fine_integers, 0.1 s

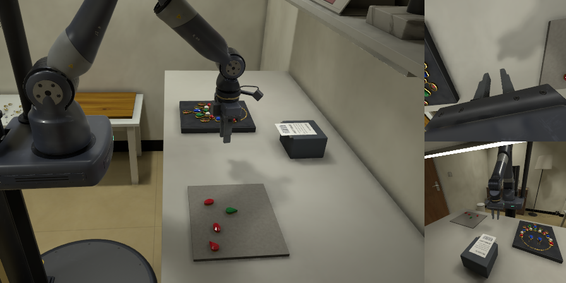R 510 31 900, 0 1 -100, 15 -99 -1, 25. Base. Camera 335 -870 1428, 13 85 -51, 99 -12 4
51019,3143,90000,-31275,-2336,-62,2460,0,0,0

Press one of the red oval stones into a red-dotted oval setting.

49042,-2884,90048,-31306,-3165,61,2460,-3,-14,0
